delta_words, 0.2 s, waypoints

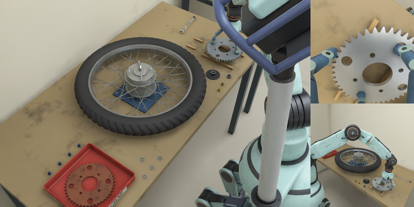R 344 1033 1280, 1 100 0, -59 1 -81, 113, tips 0 -58 148, 59 32 147, -60 32 147. Base. Camera 1083, -1 75 66, 100 1 0

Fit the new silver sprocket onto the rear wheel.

R left 1 up 4 near 1 tipaway 0 close 15t500542491i436470482m564468482 B500500500
